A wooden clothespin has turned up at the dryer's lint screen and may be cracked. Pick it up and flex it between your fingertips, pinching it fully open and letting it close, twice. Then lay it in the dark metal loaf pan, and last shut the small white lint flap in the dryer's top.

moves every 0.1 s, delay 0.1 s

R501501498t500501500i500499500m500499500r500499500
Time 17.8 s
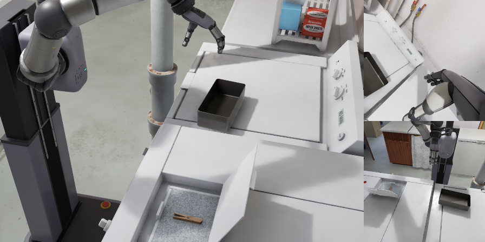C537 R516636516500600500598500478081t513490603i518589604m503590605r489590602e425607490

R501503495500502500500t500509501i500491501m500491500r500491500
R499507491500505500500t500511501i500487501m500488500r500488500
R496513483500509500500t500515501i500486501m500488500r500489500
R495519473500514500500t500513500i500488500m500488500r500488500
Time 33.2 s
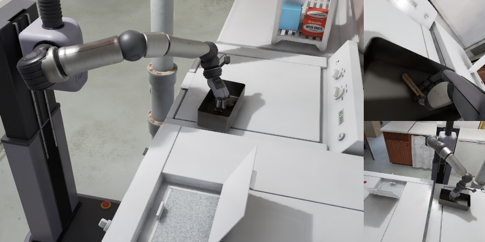C537 R535717556496600508546509412011t512525605i518548606m504548606r489540603e464648536

R501500499t500501500i500499500m500499500
R501498499t500499500i500502500m500502500r500502500
R501497499t500497500i500503500m500503500r500503500
R500493499t500496500i500505500m500505500r500505500
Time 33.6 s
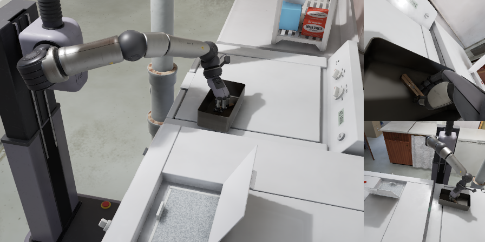C537 R535717556496600508546509412014t512523605i518550606m504549606r489542603e464648536

R500489498t500493500i500509500m500509500r500513501
R500481497t500488499i500515500m500515500r500522501
R500473496t500488499i500516500r500523500
R500461494m500512499r500515499
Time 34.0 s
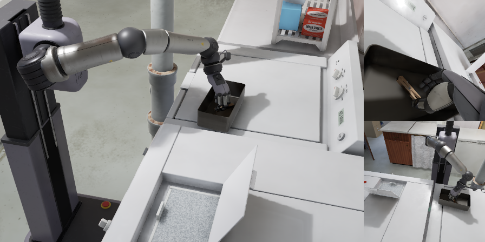C537 R535711556496600508546509412038t512513605i518564606m504563606r489562604e463644535

R500452488499498499500r500508499
R501453473498494498500t500499500e491468478
R503461459497490496500e488467466
R505470447496488495500e486469459
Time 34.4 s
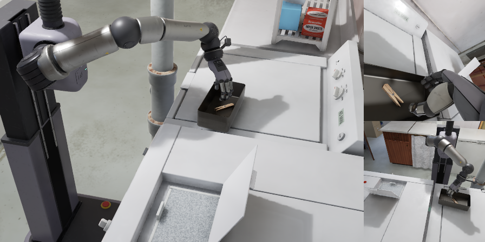C537 R536695548498600505552506415048t512509605i518569606m503570605r489570603e460633528

R505476441495486494500e483472457
R505479440495485494500e482476457
R505481439495485494500e480480458
R505481439495485494500e480484459
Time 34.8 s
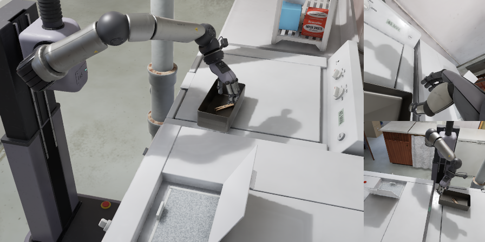C537 R538686527505600500566496425048t512509605i518569606m503570605r489570603e454623512

R505481439495486494500e479488460
R505481439495486494500e478492460
R505481439495485494500e478496461
R505481439495485494500e478500462
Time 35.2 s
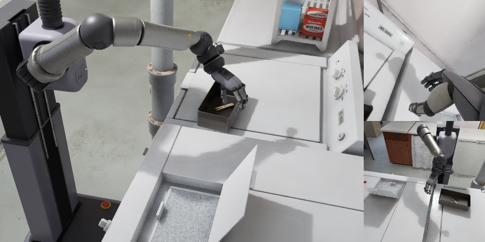C537 R540679506513599495578487439048t512509605i518569606m503570605r489570603e447620497

R505481439495485494500e479504463
R505481439495486494500e480508465
R506481438495486494500e481512466
R506481438495486493500
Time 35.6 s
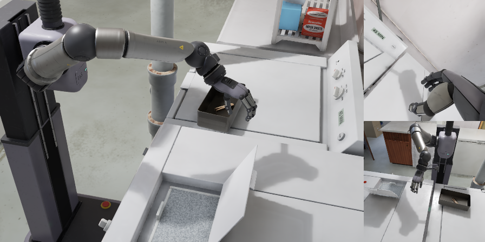C537 R543672484522597493587477455048t512509605i518569606m503570605r489570603e439622484

R506482438495485494500
R505486438495486494500
R503491438495488495500
R500503440496492496500
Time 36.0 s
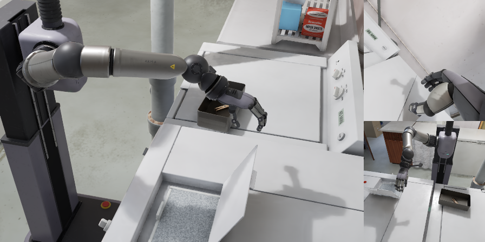C537 R545666462530595492591469472048t512509605i518569606m503570605r489570603e436630474

R497514444498495498500
R493520454
R490521465
R488517478
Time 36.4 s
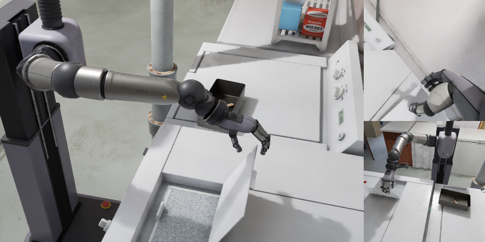C537 R543671445533594492591466477048t512509605i518569606m503570605r489570603e435639469

R488514488
R491509494
Re494504495
hold
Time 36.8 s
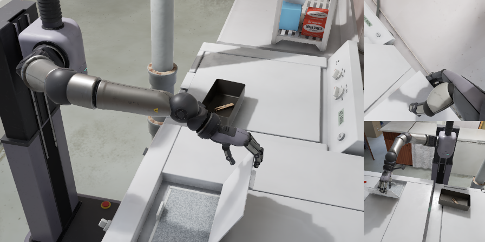C537 R539675442533594492591466477049t512509605i518570606m503570605r489570603e431640466

R501502500500500500500
hold
Ri499499499
R500500499
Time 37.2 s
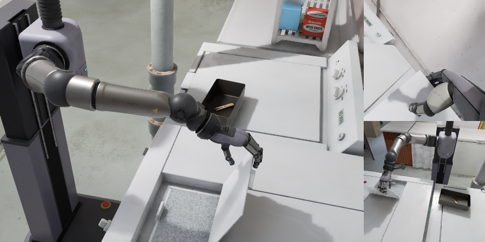C537 R539675442533594491591466477049t512509605i518570605m503570605r489570603e431641466

R494498501
R485495504
R471492507
R460490510
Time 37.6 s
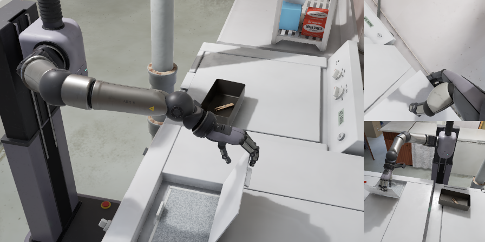C537 R534673443533594491591466477048t512509605i517570605m503570605r489570603e425638464

R454493511500500501500i500499501
R455497512e451505485
R459505512i501500500
R463512511500500499500
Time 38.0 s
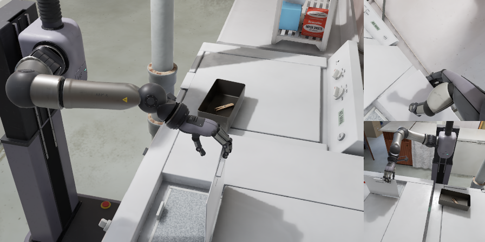C537 R518671447533594491591466477048t512509605i517569605m503570605r489570603e408638458

R466519510500500497500
R469524509500499497500
R472530508500499497500
R475535508499500498500
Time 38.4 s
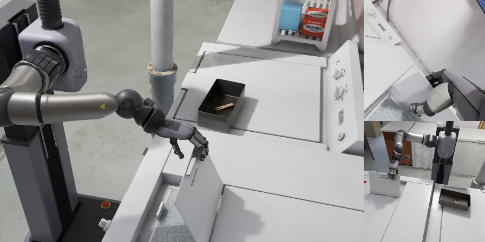C537 R506679450536593491590463477048t512509605i518569605m503570605r489570603e394651454

R478542507
R481546506500500499500
R486544504e483531502
R489538503
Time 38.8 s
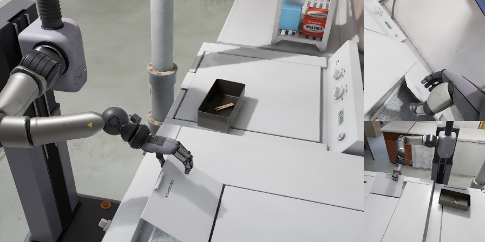C537 R498694452538592490589461477049t512508605i518569605m503570605r489570603e386666454

R490528503t501501499
R490519503
R489510503
R488504503
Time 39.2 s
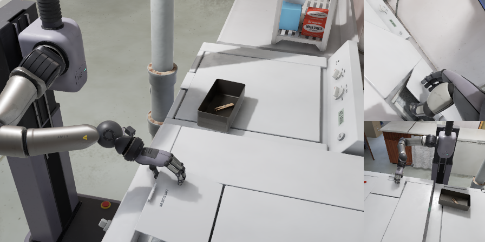C537 R494702453538592490589461477048t513509604i518569605m503570605r489570603e382672455

R488500503
R487497504t500501500
R488486504t500501501
R488474503t500500501
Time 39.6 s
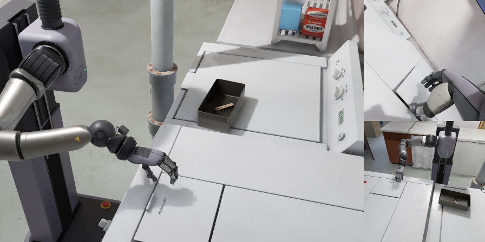C537 R489700455538592490589461477048t513509604i518569605m503570605r489570603e378678457

R489462503
R489458503
R491463503
R494473502
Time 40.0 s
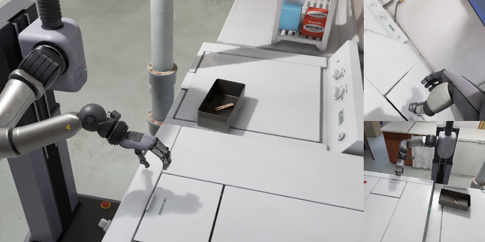C537 R485687456538592490589461478048t513509605i518569605m503570605r489570603e376678458

R498485501
hold
hold
hold
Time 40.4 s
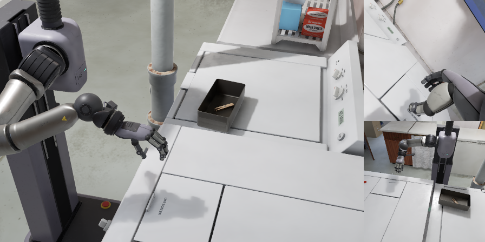C537 R484683456538592490589461478048t513509605i518569605m503570605r489570603e377678457

hold
hold
hold
hold
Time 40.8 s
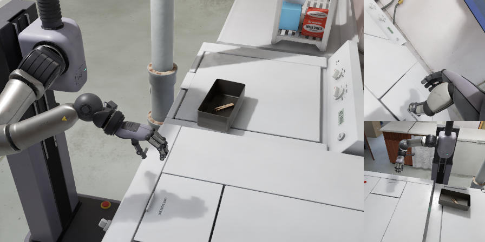C537 R484683456538592490589461478048t513509605i518569605m503570605r489570603e377678457

hold
hold
hold
hold
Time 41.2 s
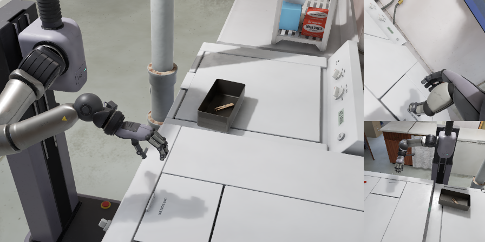C537 R484683456538592490589461478048t513509605i518569605m503570605r489570603e377678457

done
